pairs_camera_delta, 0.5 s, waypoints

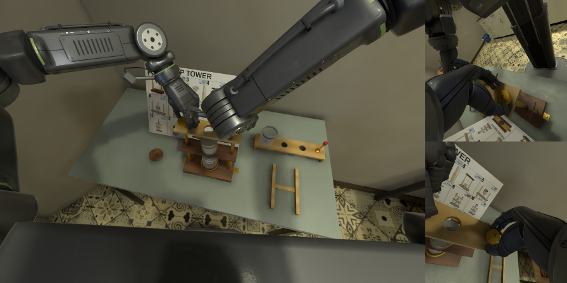R 63 -30 484, 1 53 85, 50 -73 46, 34, tips 12 16 104, 20 63 105, 5 63 105, -8 34 56, -18 33 50. L -80 -61 497, 0 52 85, -72 -60 36, 42, tips 13 -12 105, 20 -67 105, 6 -66 105, -9 -34 55, -18 -33 50. Base. Head 3 59. Camera 679, 0 -52 -85

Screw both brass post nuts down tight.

R: position x=+0 y=+0 z=-1 rotation rx=-0.2 ry=-31.2 rz=-49.8 grip=-1 thumb thumb_x=-1 thumb_y=+0 thumb_z=+0 index index_x=+0 index_y=+0 index_z=+0 middle middle_x=+0 middle_y=+0 middle_z=+0 ring ring_x=+0 ring_y=+0 ring_z=+0 little little_x=+1 little_y=+0 little_z=-1 | L: position x=+1 y=+0 z=+0 rotation rx=+0.0 ry=-0.4 rz=-0.2 grip=-1 thumb thumb_x=+0 thumb_y=+0 thumb_z=+0 index index_x=+0 index_y=+0 index_z=+0 middle middle_x=+0 middle_y=+0 middle_z=+0 ring ring_x=+0 ring_y=+0 ring_z=+0 little little_x=+1 little_y=+0 little_z=-1 | base forward=+0 left=+0 turn_left=+0.0
